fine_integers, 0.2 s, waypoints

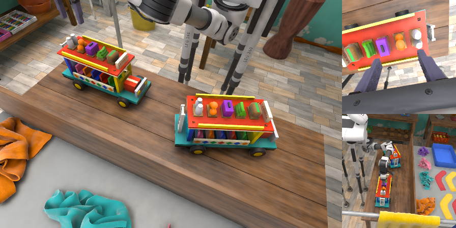R 449 -537 331, 5 -1 -100, -10 -100 0, 65. Base. Camera 997 -8 721, -56 -12 -82, -30 95 6
44895,-53723,33075,31332,-1567,844,6474,0,0,0

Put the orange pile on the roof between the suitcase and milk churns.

44896,-53723,33674,31334,-1571,829,10474,-2,-1,0
